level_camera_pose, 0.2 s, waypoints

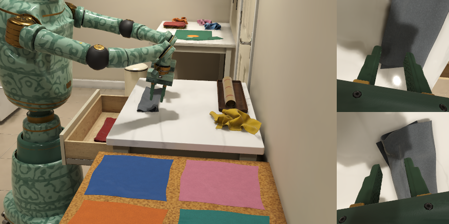R -40 579 1549, -15 99 2, -98 -15 9, 34. L -28 578 1759, -15 99 1, -98 -15 9, 34. Base. Camera 1461, 1 38 92, 100 -2 0
R490645637485599502402485509034 L493645690485599501402485509034 B500500500

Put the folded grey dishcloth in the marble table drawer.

R490645637485599502402484509034
